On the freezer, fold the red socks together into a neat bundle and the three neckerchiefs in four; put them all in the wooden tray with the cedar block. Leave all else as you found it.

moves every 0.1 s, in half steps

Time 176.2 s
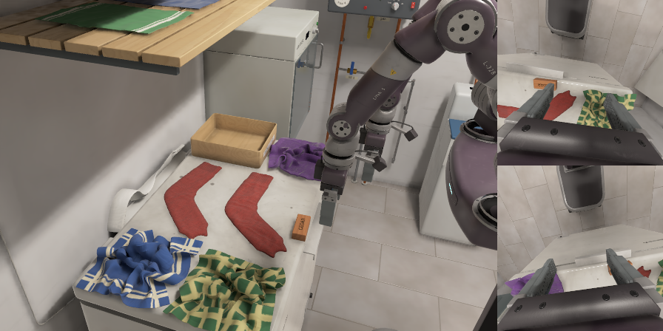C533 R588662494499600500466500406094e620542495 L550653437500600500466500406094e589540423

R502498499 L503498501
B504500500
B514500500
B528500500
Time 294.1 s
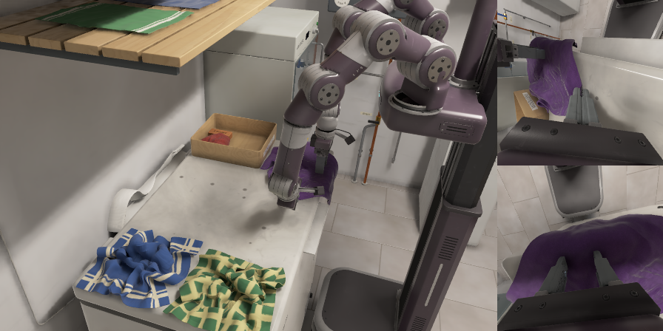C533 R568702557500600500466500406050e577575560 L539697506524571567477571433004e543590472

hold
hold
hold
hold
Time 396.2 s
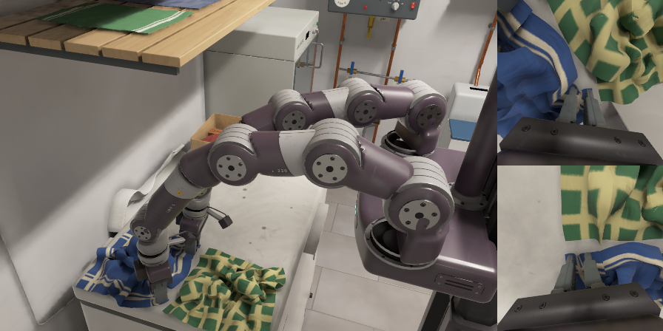C533 R464702454488599503477500403019e525602462 L450702413500600500544500410017e497594404

hold
L504506500
hold
R503504501
hold
hold
R503506501
hold
hold
hold
hold
R504504503
L504508500
R503506501 L504506500
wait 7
R503504501
hold
R503506501
hold
hold
hold
hold
hold
R503504501
hold
R503506501
hold
hold
hold
hold
hold
R503504501
hold
R503506501
hold
hold
hold
hold
hold
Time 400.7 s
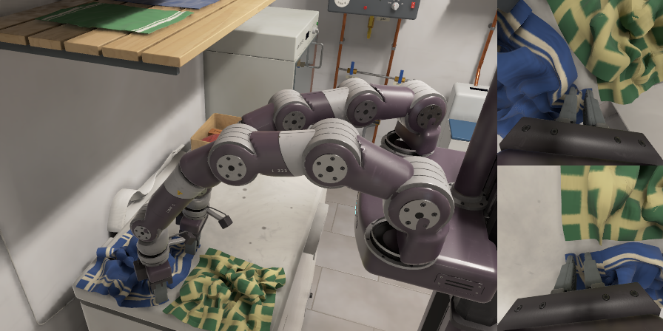C533 R464702454488599503478500403019e525602462 L450702413500600500544500410017e497594404

R503504501500500500493 L504506500500500500494
hold
R503506501
hold
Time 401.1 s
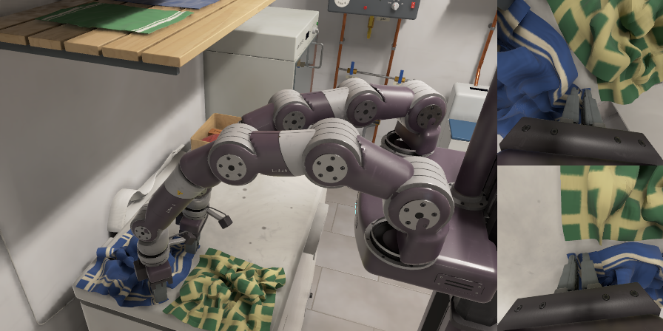C533 R464702454488599503478500403012e525602462 L449702413499600500544501410011e497594404

R504506503500500500496 L504506500499500498497
L504506500499500498504
hold
hold
R503504501500500500495 L504506500500500500490
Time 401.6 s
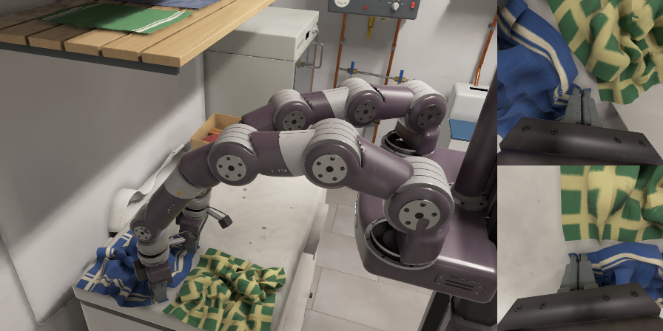C533 R464702454488599503478500403006e525602462 L449702413500600500544500410007e497594404

R503506501
hold
hold
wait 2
R504496503501500502500 L503498501500504500500
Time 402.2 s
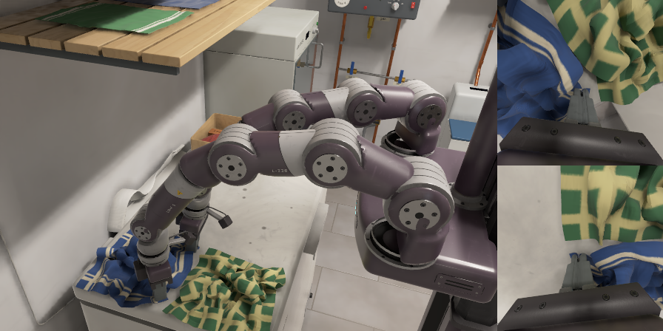C533 R464702454488599503478500403002e525602462 L450702413500600500544500410003e497594404

R505488504 L503490501498508501500
R502480504501502502500 L503480501499510503500
R503474505 L504474503499512503500
R506474506501502502500 L504472503499514503500
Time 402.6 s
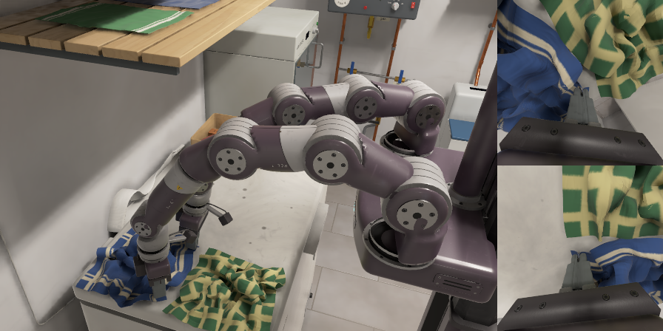C533 R464699455487599503477500403002e525597462 L449699413498600500537500407002e497590404

R503474505502504504500 L500474504497514504500
R502476508 L499476503497514504500
R502478508501502502500 L499478503499516503500
R502480508499504503500 L500478504499516503500
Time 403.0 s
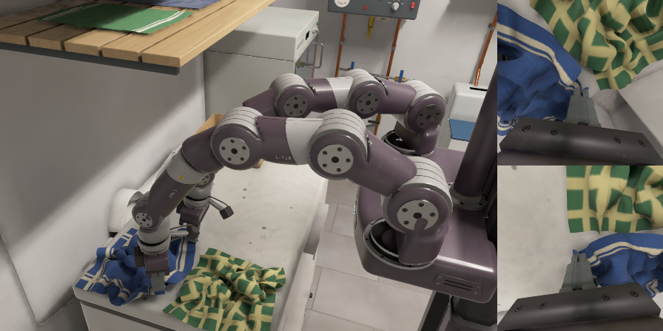C533 R464693456485599504475501403002e526592462 L449694414495600499526500404002e499586404

R505480509 L503480505498516501500
R503478510501502502500 L503480505498518501500
R503482510501504502500 L501480506501518502500
R504482511 L500480504501516502500
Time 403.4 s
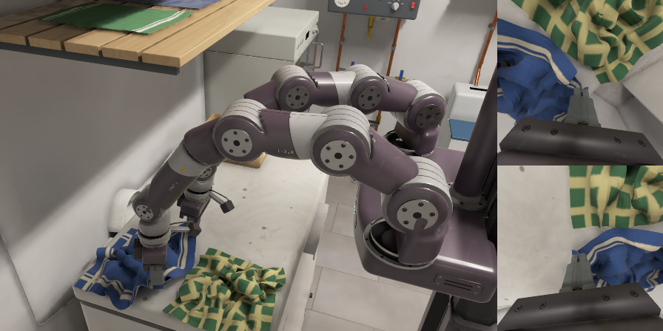C533 R464689458484599505472500404002e526587463 L449690415494600499514500401002e500582404

R504482511500504500500 L502482504499516503500
R504482511 L503484505499518503500
R505486513501502502500 L502484508501518502500
R505486513501504502500 L502486508501516502500
